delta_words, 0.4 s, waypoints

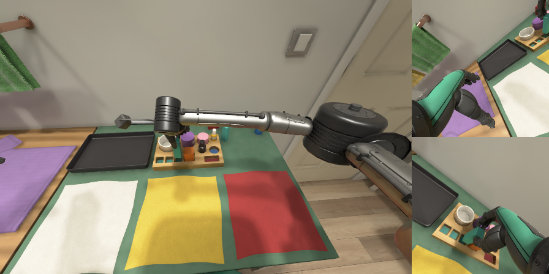R -101 372 358, -1 100 5, -9 -5 99, 20, tips 15 29 124, 24 64 125, 6 64 125, -10 42 56, -22 42 51. L -453 270 141, -1 100 -1, 9 -1 -100, 96, tips 15 12 123, 21 -106 124, 4 -106 125, -13 -107 122, -28 -104 102. Base. Head -5 36. Camera 1280, 1 70 71, 100 -1 0

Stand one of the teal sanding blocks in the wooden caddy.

R down 8 close 15t502518494i499491497m500493497r499500500l500500500 L right 0 E500500
